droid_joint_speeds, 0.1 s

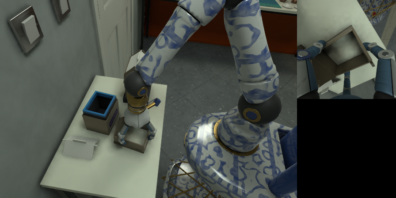R joints 26 30 46 126 -35 39 -72, 413 86 46, -1 0 -100, -45 89 0, 102, tips 0 -65 147, 45 25 146, -52 33 147. Torso joints 473. Camera 290 451 656, 16 -66 -74, -95 -30 6

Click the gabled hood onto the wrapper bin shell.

[0.19, -0.23, 0.20, -0.01, 0.30, 0.18, -0.08, 0.39, 0.000, 0.000, 0.000, 0.000, 0.000, 0.000, 0.000, 0.000, 0.000, 0.000]
